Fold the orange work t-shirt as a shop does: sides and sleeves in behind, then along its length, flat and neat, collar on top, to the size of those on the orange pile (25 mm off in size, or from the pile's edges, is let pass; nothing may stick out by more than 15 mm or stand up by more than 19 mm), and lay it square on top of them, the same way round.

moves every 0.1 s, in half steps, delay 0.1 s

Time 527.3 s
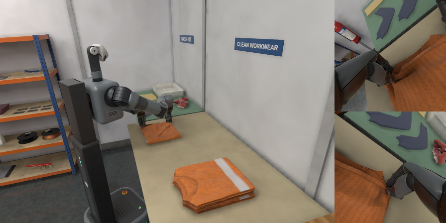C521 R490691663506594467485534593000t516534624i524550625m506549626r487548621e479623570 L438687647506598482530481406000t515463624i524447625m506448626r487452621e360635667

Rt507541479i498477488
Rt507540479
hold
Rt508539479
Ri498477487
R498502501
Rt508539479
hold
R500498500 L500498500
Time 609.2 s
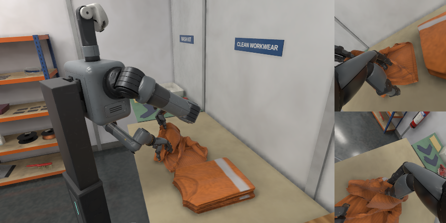C521 R485646551521595476447531579003t516532625i524551625m506552626r487549622e518584461 L485668508513599511431517429071t516498624i528410625m506411625r484410621e390614539

R535442490511516506500 L495482509506514493500t500499500i500501500
R537444490511516506500 L496482510505514491500
R540444488513516506500 L496480512505514491500e491486536
R543444489513516506500 L496480512506514493500
R545448488513516506500 L497482514506514493500
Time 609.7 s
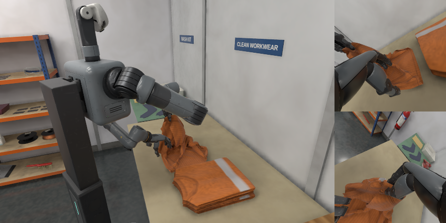C521 R495629548511598487459517590002t515532625i524551625m506552626r487549622e525580447 L484662511522596514424526441070t517497624i527410625m506410625r483409621e386610549

R546450486513516506500 L497484514504514494500
R548452485512516508500 L497484514503512492500
R548456485511514506500 L497484514505512491500
R546460486511514506500 L497486514506512493500
R546462486511514506500 L498488516506512493500
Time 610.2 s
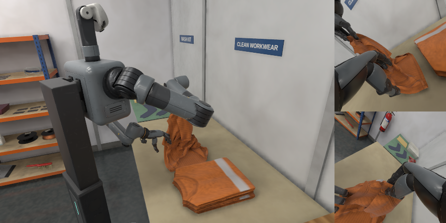C521 R507617545505600496471505595002t515533625i524551625m506552626r487549622e527577437 L484658514530594515419533451070t517497624i527410625m506410625r483409621e384607555

R544464487510514504500 L500488515504512494500
R542470487510512503500 L499488513504512494500
R538474487509512505500 L498490512504510494500
R534476488508510503500 L500492511502508495500
R529478491508508503500 L501492508503506497500
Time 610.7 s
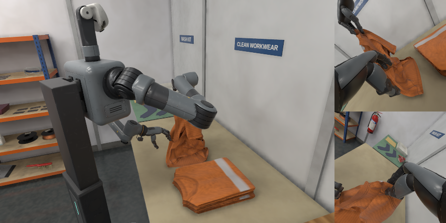C521 R520608542500600506484494599002t515533625i524551625m506552626r487549622e527573426 L484654518537591516417541463070t517497624i527410625m506410625r483409621e381602562

R517488495 L499496507501504497500
hold
R500498500 L500500500500500500500
R500498500500502500500 L500500500
hold
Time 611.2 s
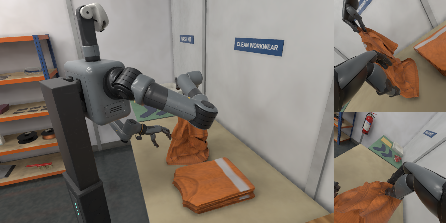C521 R523606541499600509487491599002t515533625i524551625m506552626r487549622e527572425 L484653519539591516416542465070t517497624i527410625m506410625r483409621e380601563

hold
hold
hold
hold
hold
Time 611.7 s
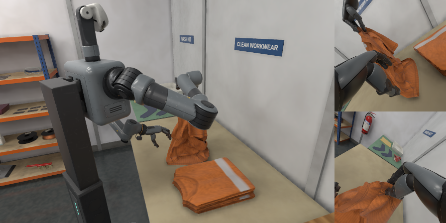C521 R523606541499600509488491599002t515533625i524551625m506552626r487549622e527572425 L484653519539591516416542465070t517497624i527410625m506410625r483409621e380601563

hold
hold
hold
hold
hold
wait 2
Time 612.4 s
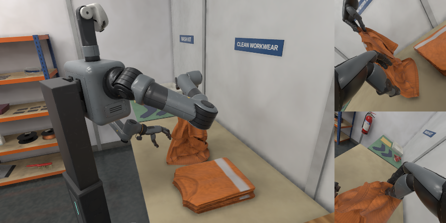C521 R523606541499600509488491599002t515533625i524551625m506552626r487549622e527572425 L484653519539591516416542465070t517497624i527410625m506410625r483409621e380601563

hold
hold
hold
hold
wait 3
L499498498504496494500t500498500m500502500r500503500
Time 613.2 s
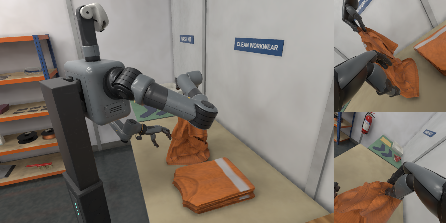C521 R523606541499600509488491599002t515533625i524551625m506552626r487549622e527572425 L484653519539591516416542465070t517497624i527410625m506410625r483409621e380601563

L496494495509490490500t500495500i500503500m500505500r500505500e506510487
L494492491510486487500
L499490492510486483500i500503500
L501492491512484482500t500499500i500499500r500501500
L501492491514480481500t500495500i500502500m500502500
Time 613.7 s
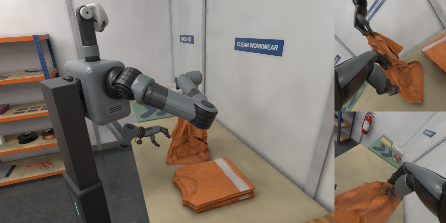C521 R523606541499600509488491599002t515533625i524551625m506552626r487549622e527572425 L483651518547584527426554461062t517492624i527413625m506415625r484414621e381604559

L503492490515480479500t500499500i500501500m500500499
L507492491515480479500t500497500i500501500m500501500
L510492492514480481500t500502500i500501500m500499500
L510494492514482481500
L508494493514484481500
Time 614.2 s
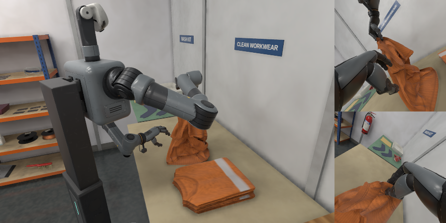C521 R523606541499600509488491599002t515533625i524551625m506552626r487549622e527572425 L485649517554569548446572457059t517490624i527414625m506416625r484414621e386611547

L509494494512484482500
L507496497509486485500
L506498498508488488500
L503500497
hold
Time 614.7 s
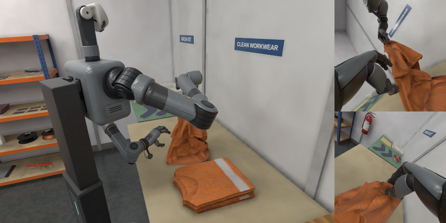C521 R523606541499600509488491599002t515533625i524551625m506552626r487549622e527572425 L487647516556556561462583459060t517492624i527415625m506415625r484414621e392614538

L500500500500500500500
hold
L499498503t500503500i500497500m500496500r500497500
L499500507502502499500t500509500i501491500m500491500r499491500
L498500512503506497500t500512500i501488500m500488500r499488500
L499500518502510495500
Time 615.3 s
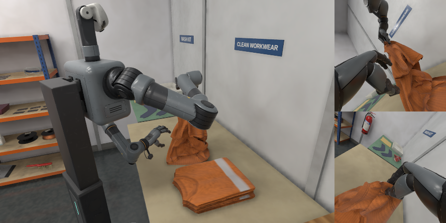C521 R523606541499600509488491599002t515533625i524551625m506552626r487549622e527572425 L487647517558554561462584461077t516500624i528406625m506407625r483406621e392613539

L498502522502510495500e499490535
L501502523504512494500
L505502524506512493500
L512502523506512493500
L515502522504514494500
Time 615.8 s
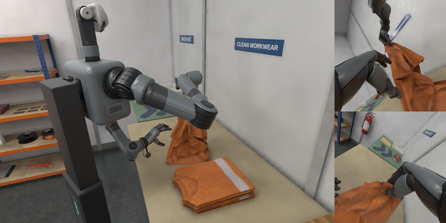C521 R523606541499600509488491599002t515533625i524551625m506552626r487549622e527572425 L488647523566549556463587467086t516504624i528402625m506402625r483402621e391611546

L518502519504516494500
L520502518506514493500
L522502517506514493500
L521500515506514493500
L520502513504514494500
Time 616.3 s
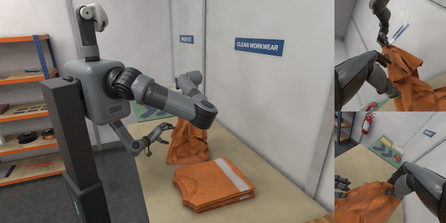C521 R523606541499600509488491599002t515533625i524551625m506552626r487549622e527572425 L495648528577541548465591478086t516504624i528402625m506402625r483402621e395607554

L522502513504512494500
L520500511504512494500
L516500509504512494500
L514502507502510495500
L513500506503508497500
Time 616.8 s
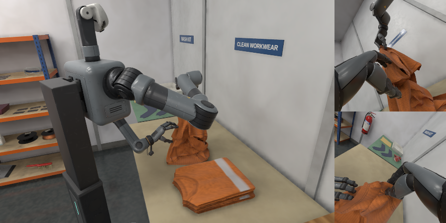C521 R523606541499600509488491599002t515533625i524551625m506552626r487549622e527572425 L500648530584536541468593484086t516504624i528402625m506402625r483402621e398605557

L508500503501504497500
L503500501
hold
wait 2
Lt500498500i500501500m500503500r500503500
L500502500t500495500i500504500m500505500r501506500
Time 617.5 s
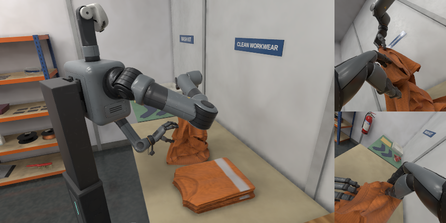C521 R523606541499600509488491599002t515533625i524551625m506552626r487549622e527572425 L501648531585534539469594486085t516504624i528402625m506402625r483402621e400604557

Lm500505500
L499502498t500496500i500503500m500505500r501506500
L499502498t500496500i500503500m500505500r500505500
L500502500t500496500i500503500m500505500r500505500
L500502500t500496500i500503500m500505500r500505500
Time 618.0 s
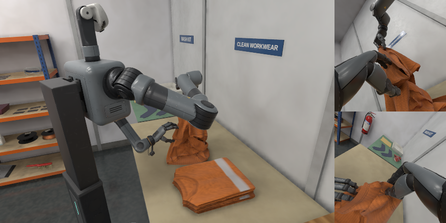C521 R523606541499600509488491599002t515533625i524551625m506552626r487549622e527572425 L501648531585534539469594486073t517498624i528407625m506410625r484411621e400604557

L500502500t500496500i500503500m500505500r500505500
L498504501t500496500i500503500m500505500r500505500
Lt500496500i500503500m500505500r500505500
L499502498t500496500i500503500m500505500r500505500
Lt500496500i500503500m500505500r500505500
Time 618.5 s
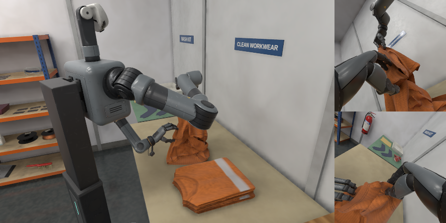C521 R523606541499600509488491599002t515533625i524551625m506552626r487549622e527572425 L501649531585534539469594486061t517492624i527412625m506417625r484418621e400605557

L500502500t500496500i500503500m500505500r500505500
Lt500496500i500503500m500505500r500505500
Lt500496500i500503500m500505500r500505500
Lt500496500i500504500m500505500r500505500
Lt500496500i500504500m500505500r500505500
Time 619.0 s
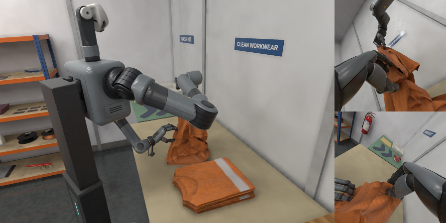C521 R523606541499600509488491599002t515533625i524551625m506552626r487549622e527572425 L501650531585534539469594486049t517486624i527416625m506425625r485426621e400605556

Lt500496500i500504500m500505500r500505500
Lt500496500i500505500m500505500r500505500
Lt500495500i500505500m500505500r500505500
Lt500495500i499506500m500505500r500505500
Lt500495500i499506500m500505500r500505500
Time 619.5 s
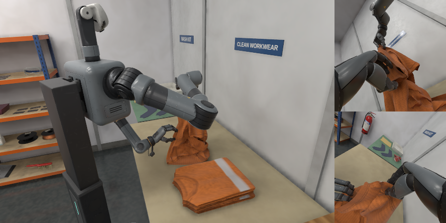C521 R523606541499600509488491599002t515533625i524551625m506552626r487549622e527572425 L501649531585534539469594486035t517480624i526423625m506433625r486434621e400605556

Lt500495500i499506500m500505500r500505500
Lt500495500i499507500m500505500r500505500
Lt500495500i499507500m500506500r500505500
Lt500495500i499507500m500506500r500505500
Lt500494500i499507500m500506500r500505500
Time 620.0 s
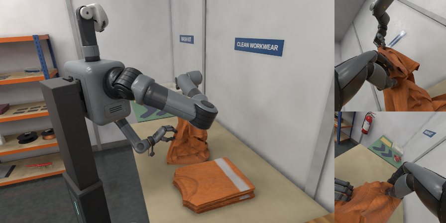C521 R523606541499600509488491599002t515533625i524551625m506552626r487549622e527572425 L501649531585534539469594486017t517472624i525435625m506442625r487443621e400605556

Lt500494500i499507500m500506500r500505500
Lt500494499i499507499m500506499r500505500
Lt500494499i499508499m500506499r500505500
Lt500495500i499507500r500504500
Lt500496500i499505500
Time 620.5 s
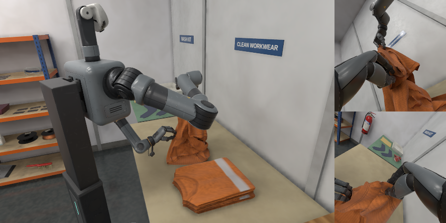C521 R523606541499600509488491599002t515533625i524551625m506552626r487549622e527572425 L501649531585534539469594486000t517464623i524445625m506451625r487450621e400605556

Lt500495500i499506499
Lt500493499r500501500
Lt500496499i500503499m500502499
Lt501489496i499507497m500505498
Lt501482494i499511496m500506497
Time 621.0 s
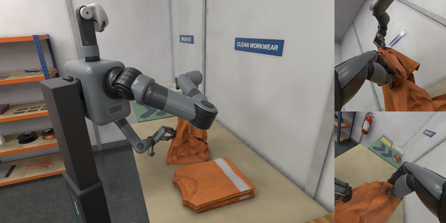C521 R523606541499600509488491599002t515533625i524551625m506552626r487549622e527572425 L501649531585534539469594486000t517463625i524449625m506451625r487452621e400605556

Lt502478492i499513495m500507497
hold
Lt502478492
Lm500507496
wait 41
R499496498504502499500 L496488506499498503500
R500494496506504500500 L490476513497494503500
R500492496508506499500 L487468516497492503500
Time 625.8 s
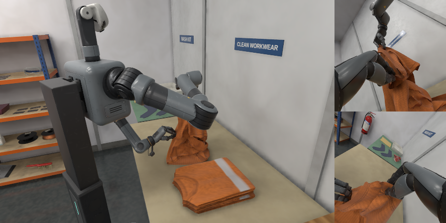C521 R523605541499600510488490599002t515533625i524551625m506552626r487549622e527572424 L501649531585535540468594485000t517462624i524450625m506452625r487453621e399604557

R500492496510508498500 L485464517498492505500
R502492495510510498500 L484460519496490506500e480484525
R504492494511510500500 L483458522495490504500
R503490497513510499500 L482456525495490504500
R502490495513512499500 L482454525496488506500
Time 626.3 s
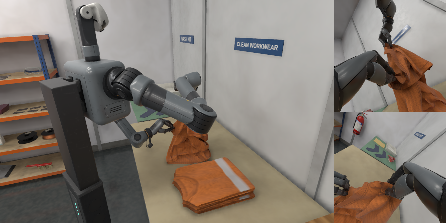C521 R524603540501598519495481598002t515533625i524551625m506552626r487549622e525574419 L497639537580540545465591479000t517462624i524450625m506452625r487453621e393601564

R502488495514512498500 L480450525494486507500
R504488494514512498500e487510477 L478448526494486507500
R503488492514512498500 L479446528496486506500
R501488493514512497500 L481446527496486506500e479484517
R504488494514512498500 L481446527494486507500e481482518
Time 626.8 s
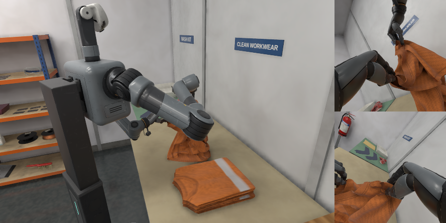C521 R525600539505595531506469595002t515533625i524551625m506552626r487549622e521577413 L491625544571548552462588470000t517462624i524450625m506452625r487453621e385597569

R504490494514512498500 L479448528494488507500
R502490495514512498500 L480448530494488507500
R502488495514512498500 L481448527494486507500
R502490495513512499500 L480448525496486506500
R502490495512512497500 L480452525497488508500
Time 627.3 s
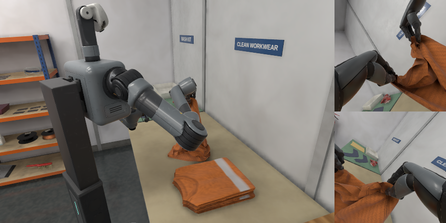C521 R526597538510590542516456589002t515533624i524551625m506552626r487549622e514584409 L486611552561556556461583460000t517462624i524450625m506452625r487453621e379593573

R503492497512512497500 L482454525496488506500e494486511
R503492497513510499500 L484456524496488506500
R502492495511508500500 L487460520496490506500
R502492495510508498500 L486464519496490506500
R503494497508508499500 L488468518497492503500
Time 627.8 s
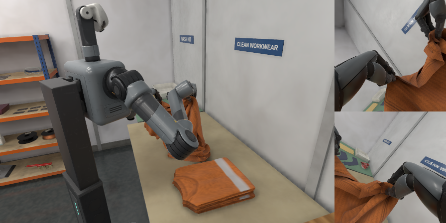C521 R527594537516585551524447581002t514533624i524551625m506552626r487549622e506592407 L481599558551562560460578453000t517462624i524450625m506452625r487453621e377590575

R501494497506508500500 L490472513499494503500
R499496498504504499500 L492484507
L497494503500498500500
hold
R502500499 L502500499
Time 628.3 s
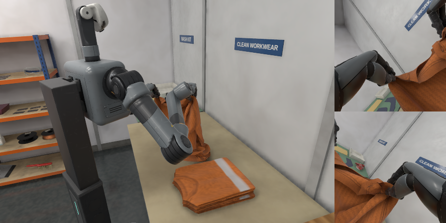C521 R527593536519582554527443577002t514533624i524551625m506552626r487549622e502596407 L478593562547564561461577449000t517462624i524450625m506452625r487453621e376589576

hold
hold
hold
hold
hold
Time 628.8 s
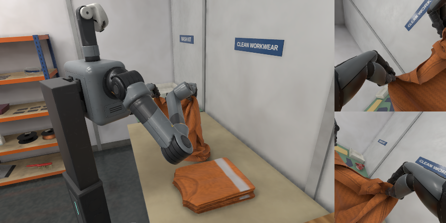C521 R527593536519582554527443577002t514533624i524551625m506552626r487549622e502596407 L478593562547564561461577449000t517462624i524450625m506452625r487453621e376589576

hold
hold
hold
hold
hold
